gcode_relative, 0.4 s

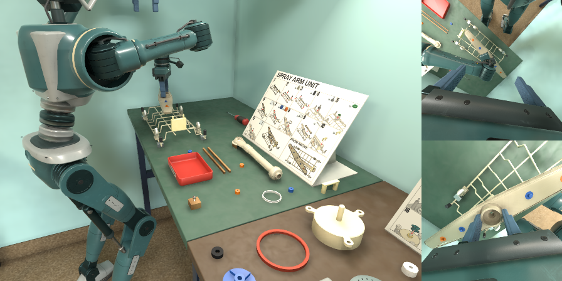R 413 -30 145, 1 0 -100, -81 -59 -1, 44. L 351 -27 493, 0 2 -100, -1 100 2, 110. Base. Camera -358 -994 466, 68 60 -42, 66 -75 0

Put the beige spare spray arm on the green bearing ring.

T1 G91 G1 X0.0 Y0.3 Z-9.9 A0.4 B1.0 C0.0 S34.1
